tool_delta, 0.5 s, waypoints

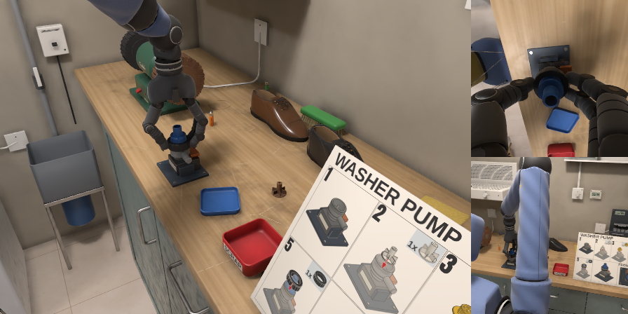R -155 466 826, 0 100 0, 94 0 35, 48, tips 0 -35 176, 15 35 177, -15 35 178. Base. Camera 559, -1 53 85, 100 2 0

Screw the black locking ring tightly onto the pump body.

R501501499500500570485t500522493i500483496m500482496
